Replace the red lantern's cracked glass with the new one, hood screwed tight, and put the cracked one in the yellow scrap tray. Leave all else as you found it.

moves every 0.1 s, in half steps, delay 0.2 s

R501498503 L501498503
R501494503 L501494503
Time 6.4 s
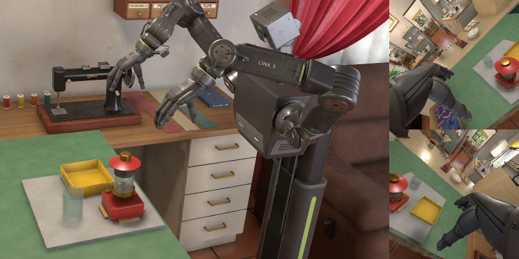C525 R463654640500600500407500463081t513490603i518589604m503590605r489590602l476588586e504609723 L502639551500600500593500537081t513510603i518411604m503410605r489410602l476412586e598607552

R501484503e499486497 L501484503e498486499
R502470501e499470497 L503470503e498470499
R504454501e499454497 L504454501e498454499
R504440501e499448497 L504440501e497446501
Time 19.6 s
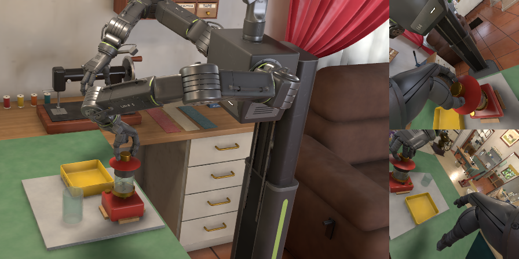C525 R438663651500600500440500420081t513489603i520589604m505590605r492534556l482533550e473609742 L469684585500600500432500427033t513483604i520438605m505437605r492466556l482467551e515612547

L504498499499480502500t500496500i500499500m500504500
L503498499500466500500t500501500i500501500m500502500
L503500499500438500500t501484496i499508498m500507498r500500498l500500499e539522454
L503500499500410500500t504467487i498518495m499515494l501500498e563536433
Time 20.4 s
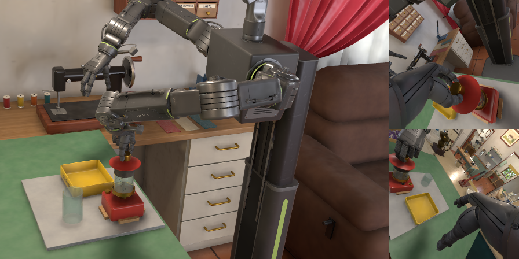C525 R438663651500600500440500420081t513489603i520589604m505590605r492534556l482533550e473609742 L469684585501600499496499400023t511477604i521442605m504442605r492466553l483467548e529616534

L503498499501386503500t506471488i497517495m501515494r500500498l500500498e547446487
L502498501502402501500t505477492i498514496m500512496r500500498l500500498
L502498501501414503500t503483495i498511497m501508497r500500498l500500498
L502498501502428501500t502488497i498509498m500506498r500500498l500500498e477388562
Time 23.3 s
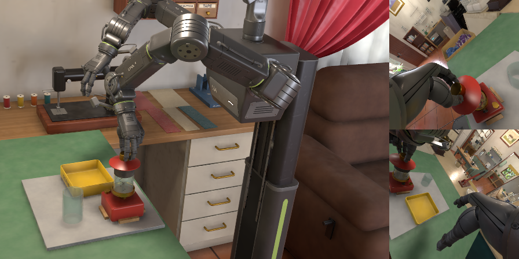C525 R438663651500600500440500420081t513489603i520589604m505590605r492534556l482533550e473609742 L469684585500600500452500588025t512480604i520442605m505443605r492464547l482465543e507592576

L504498499500504500500t500502500i500498500m500498500
L503500499500504500500t500502500i500498500m500497500
Lt500503500i500496500m500496500
Lt500504500i500496500m500495500r500500503l500500502
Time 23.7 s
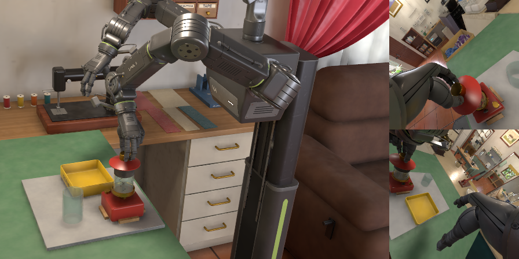C525 R438663651500600500440500420081t513489603i520589604m505590605r492534556l482533550e473609742 L469684585500600500454500589029t512483604i520440606m505441605r492464547l482465543e507592576

L504498499t501502500r500501503l500501503
Lr500502506l500502505
Lr500501504l500501503
L503500499500508500500r500500503l500500503
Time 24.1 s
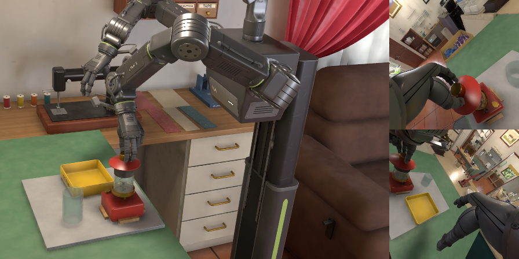C525 R438663651500600500440500420081t513489603i520589604m505590605r492534556l482533550e473609742 L469684585500600500455500589037t512486604i520436606m505436605r492465550l482466545e507592576

L503500499500520500500r500500502l501500501
L503500499500546500500l501500501
L503498499500574500500r500500502l500500501
L504498499500600500500l500500501
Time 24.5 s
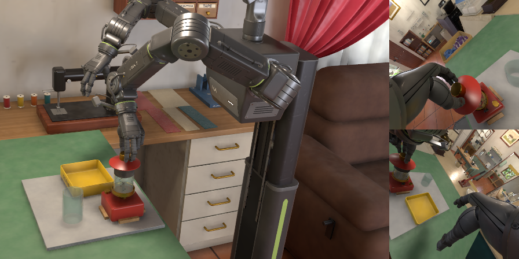C525 R438663651500600500440500420081t513489603i520589604m505590605r492534556l482533550e473609742 L469684585500600500462500592037t512486604i520436606m505436605r492466554l482467548e508591575

L505498498500616500500r500500501l500500501e531480452
L505498498500626500500e540504408
L503498499500630500500e547520387
L503500499502630501500e560538370
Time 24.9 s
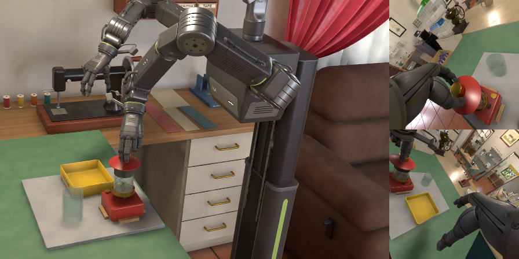C525 R439663651500600500440500420081t513489603i520589604m505590605r492534556l482533550e473609742 L469684585501600500520500598037t512486604i520436606m505436605r492466555l482467549e513587568

L503500499502630501500e575564357
L504500499502630501500e593592348
L503500497501630503500e603606360
L502500494501628503500e599596390
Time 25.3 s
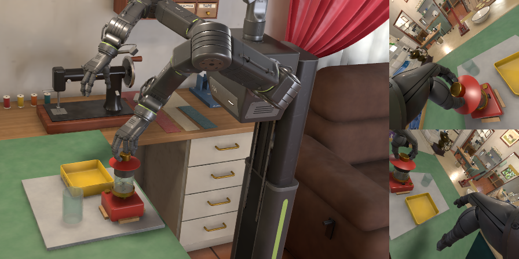C525 R438663651500600500440500420081t513489603i520589604m505590605r492534556l482533550e473609742 L469684586502600500584499555037t512486604i520436606m505436605r492466555l482467550e525596545

L502500494501626503500e583566425
L502500494502618501500e557532458
L501498498504606501500
L496498499504596501500e511512491
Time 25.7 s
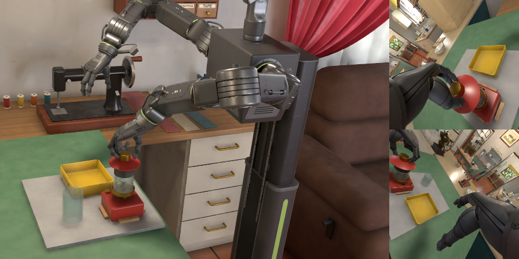C525 R439663651500600500440500420081t513489603i520589604m505590605r492534556l482533550e473609742 L470684585502600498598498481037t512486604i520436606m505436605r492466555l482467550e539608530

L494496498503594503500e505558485
L498498499504602501500
L503498499504612499500
L503498499504622499500
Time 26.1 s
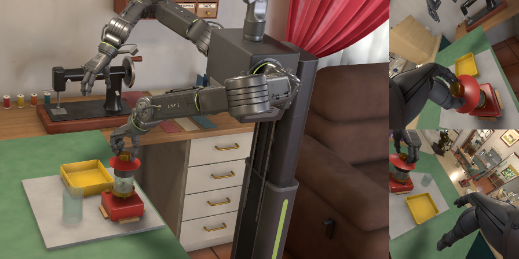C525 R439663651500600500440500420081t513489603i520589604m505590605r492534556l482533550e473609742 L469684585500600498570498429037t512485604i520436606m505436605r492466555l482467550e541615528

L501498503503628499500e429550535
Re499494497 L502498505502632501500e415526551
L502498507502630501500e406494565
L502500505501628498500e401450584
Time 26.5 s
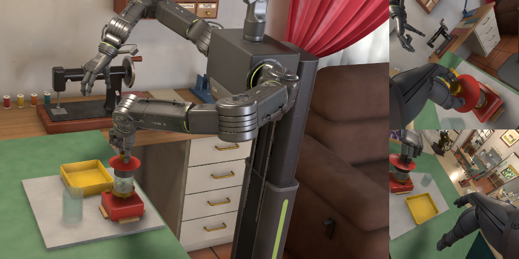C525 R439663651500600500440500420081t513489603i520589604m505590605r492534556l482533550e473609742 L469684585500600499505499400037t512485604i520436606m505436605r492466555l482467550e531625532

L503498503501612498500e403406602
L502496501498572499500e434414581
hold
hold
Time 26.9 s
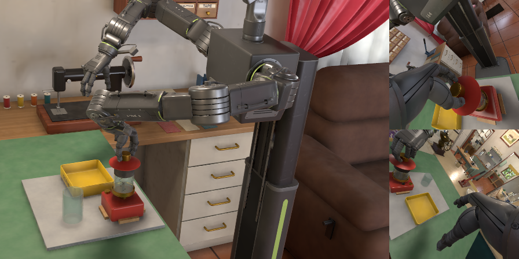C525 R438663651500600500440500420081t513489603i520589604m505590605r492534556l482533550e473609742 L469684586500600502437501422037t512485604i520436606m505436605r492466555l482467550e516614546

hold
hold
hold
Lt500499500i500502500m500501500
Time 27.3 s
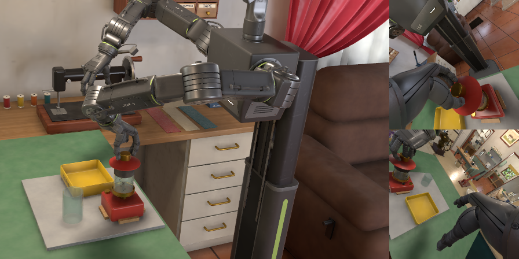C525 R439663651500600500440500420081t513489603i520589604m505590605r492534556l482533550e473608742 L469684586500600501432500427037t512485604i520436606m505436605r492466555l482467550e515612547

L503498499500496500500t500495500i500506500m500505500
L503498499500494500500
L503498497500488500500t500495500i500506500m500505500
L503500499500480500500t500496500m500505500
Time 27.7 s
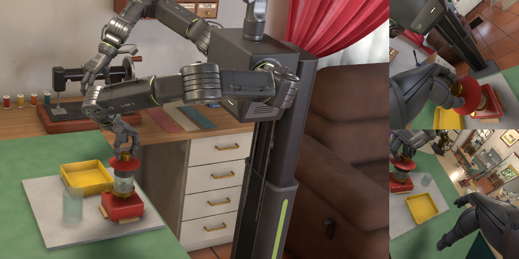C525 R438663651500600500440500420081t513489603i520589604m505590605r492534556l482533550e473608742 L469684586500600500433500426032t512483604i520439606m505438605r492466555l482467550e515612547

L503500499500464500500t502484496i499509497m500507497r500500499
L503500499500438500500t504468488i498517494m500514494r500500497l500500498e541518455
L503500499500410500500t506461481i497521492m500517491l501500498e566536432
L503498497500388500500t505465484i497519493m500515493e584536423
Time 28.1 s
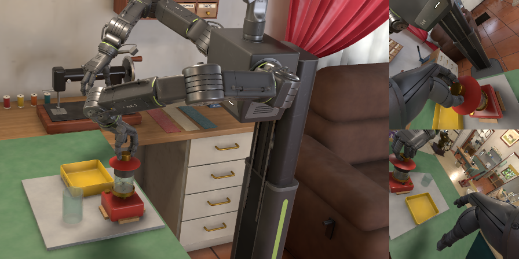C525 R439663651500600500440500420081t513489603i520589604m505590605r492534556l482533550e473609742 L469684585500600500444500417025t512480604i520442605m505442605r492466555l482467550e519612544

L503498497501378503500t505469487i497518494m499515494r500500498l501499498
L503498497501372503500m499515495r500500498
L503498499501374503500t506475491i498515496m499513496r500500498l500500498e565458470
L501498498502386501500t505479494i498513497m500511497r500500498l500500498e548452485
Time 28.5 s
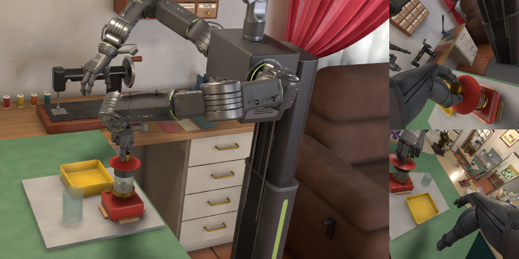C525 R439663651500600500440500420081t513489603i520589604m505590605r492534556l482533550e473609742 L469684585500600499506499400024t511478604i520442605m505442604r492466552l483466547e533614532

L501498498502402501500t504484495i498511497m499509497r500500498
L500500500501414503500t503489497i498509498m499506498r500500498l500500498
L504498499500428500500t502491498i498507498m499504499r500499498e476386564
L506498500501440498500t501491498m500503499l500499499e488438536
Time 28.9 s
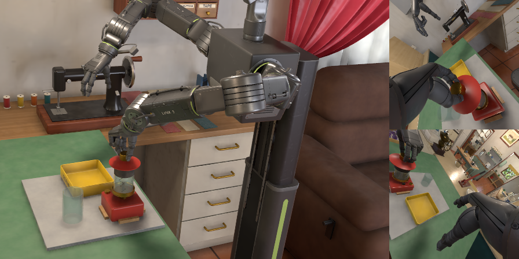C525 R439663651500600500440500420081t513489603i520589604m505590605r492534556l482533550e473609742 L469684585500600499567499426025t513479604i521442606m505442605r492466549l482466545e538602533

L506500502501446498500t501486497i498509498m500505499
L503500499502446501500t503479494i498513497m500509497r499499499e518560460
L503498497501444503500t505474491i498515496m500512496e518578455
L504498495499424502500i498514496m500511496l500500499
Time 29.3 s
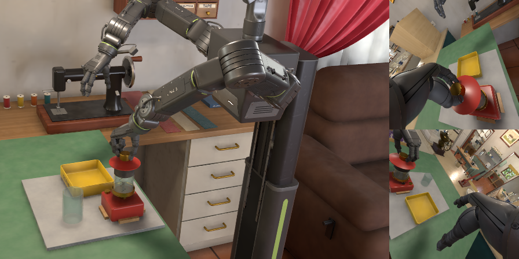C525 R438664651500600500440500420081t513489603i520589604m505590605r492534556l482533550e473609742 L469684586501600500589499455025t511480604i520443605m505442605r492465548l482465543e537598535

L503498497497398501500t505477493i498514496m500510496
L503498499499378502500t504480494i498513497
L502498501499372502500t503482495i498511497m500508497r500499500e419508550
L502500501500372500500t502485496i498510497m500506498e403466585
